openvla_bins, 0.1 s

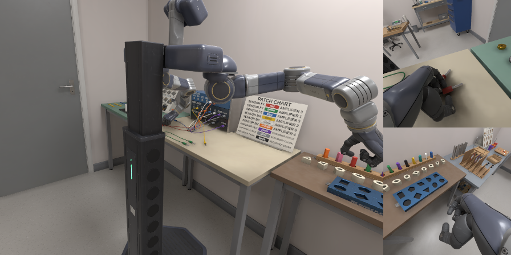R 493 96 611, -4 72 69, 89 34 -31, 10, tips 17 29 106, 18 65 108, 6 43 74, -10 40 66, -21 39 59. L -214 -23 1644, -35 77 54, 69 -18 71, 11, tips 17 -28 106, 18 -65 107, 7 -44 74, -10 -40 66, -22 -39 59. Base. Camera 496, 6 -95 -30

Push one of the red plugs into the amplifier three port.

128 128 128 128 128 128 28 128 128 128 128 128 128 128 128 128 128 128 128 128 128 128 130 128 130 128 132 129 31 128 128 128 128 128 128 128 128 128 128 128 128 128 128 128 128 128 128
